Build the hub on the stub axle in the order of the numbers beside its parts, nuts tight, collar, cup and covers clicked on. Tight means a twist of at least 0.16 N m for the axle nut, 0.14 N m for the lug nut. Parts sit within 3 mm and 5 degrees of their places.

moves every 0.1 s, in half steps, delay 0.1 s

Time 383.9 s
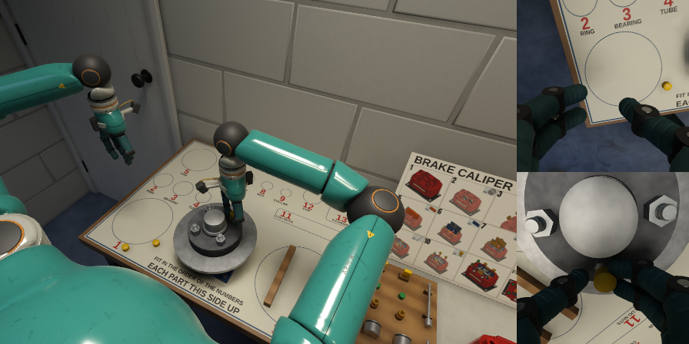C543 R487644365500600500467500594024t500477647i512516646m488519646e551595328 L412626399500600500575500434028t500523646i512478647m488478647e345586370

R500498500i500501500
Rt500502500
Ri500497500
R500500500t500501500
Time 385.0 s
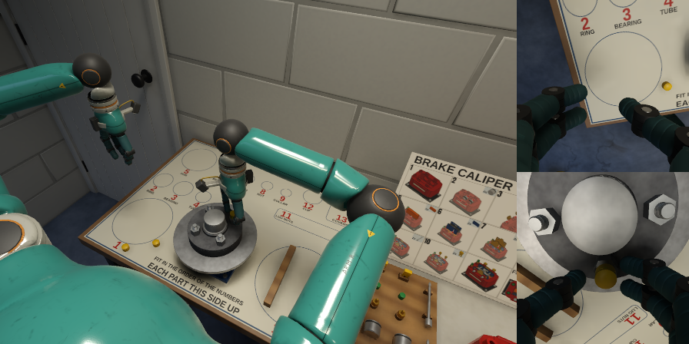C543 R487643365500600500467500594030t500476646i512523647m488523646e551594328 L412626399500600500575500434028t500523646i512478647m488478647e345586370

R500480500e500480496
R500480500e500482496
R500480500
hold
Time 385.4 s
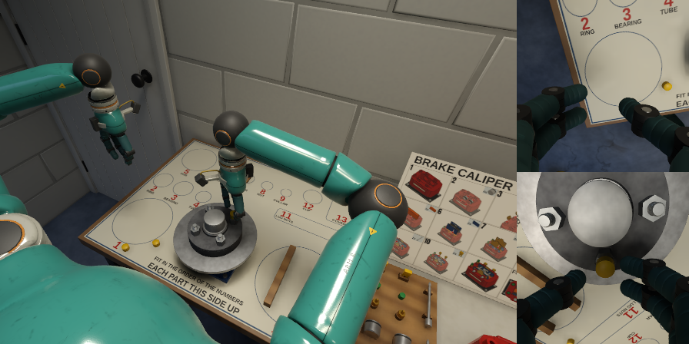C543 R487638365500600500467500594030t500476646i512523647m488523646e551591328 L412626399500600500575500434028t500523646i512478647m488478647e345586370

R500498500
hold
hold
R493504517t500491500i500508500m500508500
R485508537t500489500i500511500m500511500
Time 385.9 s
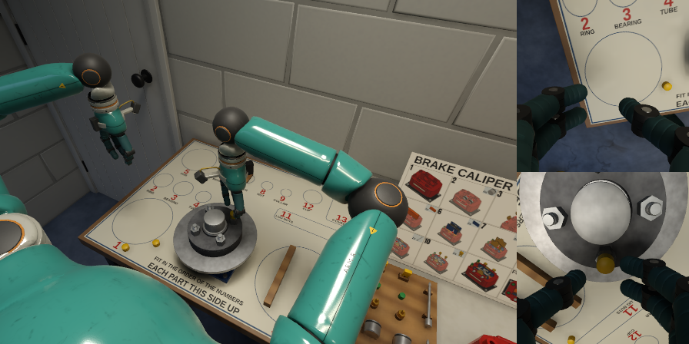C543 R487636365500600500467500594030t500476646i512523647m488523646e550590328 L412626399500600500575500434028t500523646i512478647m488478647e345585370

R483510540t500490500
R484510535
R490506521501500502500
hold
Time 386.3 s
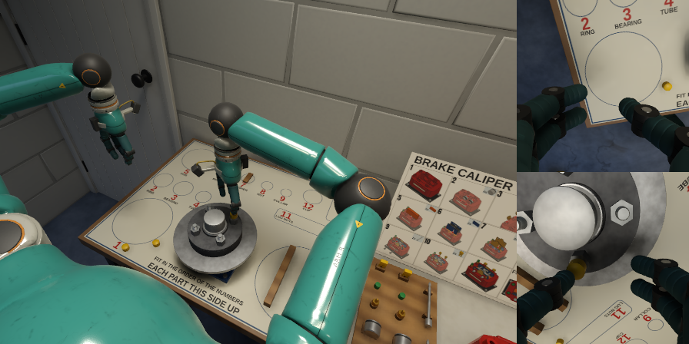C543 R484638373500600500467500594050t500466646i512533647m488533646e545591332 L411626399500600500575500434028t500523646i512478647m488478647e345585370

hold
hold
R503508501
R504516503
